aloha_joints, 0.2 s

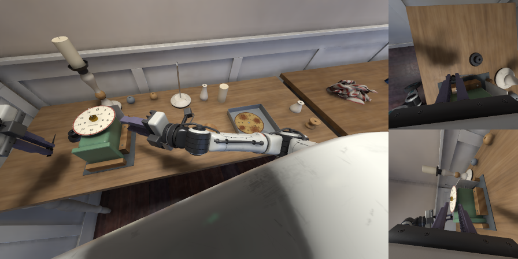R joints 34 30 -65 123 -4 -41 -42, 477 77 187, 69 69 -21, -15 -15 -98, 30. L joints 81 61 -80 95 -102 84 -67, 524 368 131, 18 5 -98, 97 -18 17, 14. Torso joints 355. Base. Head -22 54. Camera 138 -27 535, 54 -22 -81, -37 -93 0
[1.405, 1.072, -1.398, 1.658, -1.787, 1.474, -1.164, 0.11, 0.587, 0.524, -1.136, 2.151, -0.076, -0.721, -0.732, 0.23, 0.355, 0.000, 0.000, 0.000, -0.383, 0.944]

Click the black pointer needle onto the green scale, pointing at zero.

[1.474, 1.084, -1.354, 1.724, -1.799, 1.535, -1.124, 0.00, 0.588, 0.524, -1.136, 2.151, -0.075, -0.722, -0.732, 0.23, 0.355, 0.000, 0.000, 0.000, -0.383, 0.943]
